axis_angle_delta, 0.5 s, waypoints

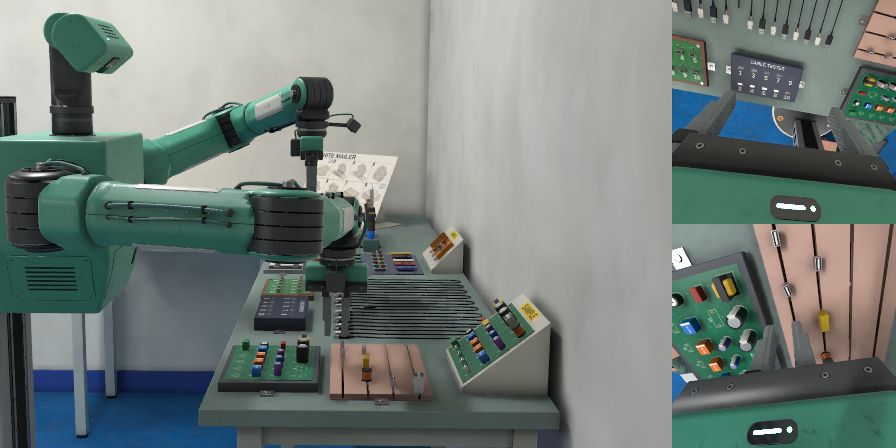R 529 -32 76, -1 -1 -100, 100 -8 -1, 19. L 482 281 291, 0 0 -100, 0 -100 0, 110. Camera 486 -1586 503, 3 99 -15, 100 -2 1

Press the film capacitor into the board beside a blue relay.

right position: 5.3 -2.5 -2.5; rotation: 0.10 -0.07 0.99 3.1
left position: 0.0 0.0 0.0; rotation: 0.66 -0.73 -0.17 0.1
